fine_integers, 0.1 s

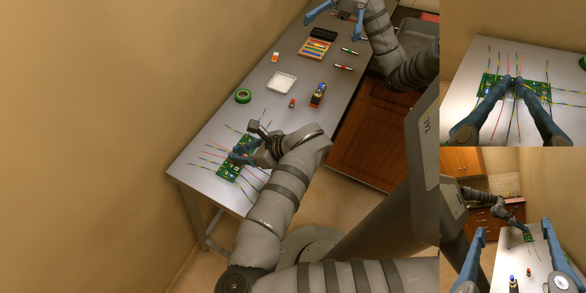R 318 -348 1137, 27 96 -7, 96 -27 5, 124. L 490 -25 897, 71 -17 -68, -23 -97 0, 9. Camera 364 403 1539, 23 -55 -80, -94 -33 -4
31797,-34791,113718,-14480,-11524,-13987,12400,48958,-2526,89664,27771,-3194,12095,916

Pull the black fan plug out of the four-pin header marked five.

31797,-34788,113716,-14480,-11524,-13987,12400,48908,-2524,89171,27758,-3194,12099,492
